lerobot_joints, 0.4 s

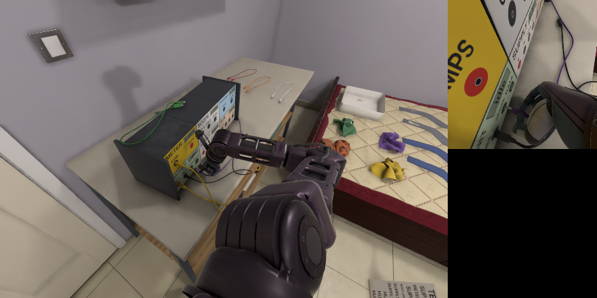R joints -42 58 34 118 58 -69 122, 345 -413 836, 53 52 -67, -7 -76 -64, 1, tips 14 29 90, 16 46 92, 6 38 52, -8 36 47, -19 35 42. Torso joints 643. Base. Head -65 44. Camera 82 -78 1367, 30 -64 -70, -91 -42 0
{"j1.pos": -41.8, "j2.pos": 58.3, "j3.pos": 33.8, "j4.pos": 117.6, "j5.pos": 57.8, "j6.pos": -68.8, "j7.pos": 122.4, "grip.pos": 1, "thumb_x.pos": 14.5, "thumb_y.pos": 28.7, "thumb_z.pos": 90.4, "index_x.pos": 15.8, "index_y.pos": 46.2, "index_z.pos": 92.3, "middle_x.pos": 5.7, "middle_y.pos": 37.5, "middle_z.pos": 52.4, "ring_x.pos": -8.3, "ring_y.pos": 35.9, "ring_z.pos": 46.7, "little_x.pos": -18.5, "little_y.pos": 35.4, "little_z.pos": 42.5, "t1.pos": 642.6, "forward.pos": 0.0, "left.pos": 0.0, "turn_left.pos": 0.0, "pan.pos": -65.0, "tilt.pos": 44.5}

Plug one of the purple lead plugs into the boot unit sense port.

{"j1.pos": -41.7, "j2.pos": 58.0, "j3.pos": 33.1, "j4.pos": 118.1, "j5.pos": 57.0, "j6.pos": -68.4, "j7.pos": 122.8, "grip.pos": 0, "thumb_x.pos": 18.4, "thumb_y.pos": 46.5, "thumb_z.pos": 79.9, "index_x.pos": 19.3, "index_y.pos": 30.1, "index_z.pos": 80.8, "middle_x.pos": 5.7, "middle_y.pos": 37.5, "middle_z.pos": 52.3, "ring_x.pos": -8.4, "ring_y.pos": 35.9, "ring_z.pos": 46.9, "little_x.pos": -18.2, "little_y.pos": 35.1, "little_z.pos": 43.0, "t1.pos": 642.7, "forward.pos": 0.2, "left.pos": 0.1, "turn_left.pos": 0.0, "pan.pos": -65.0, "tilt.pos": 44.5}
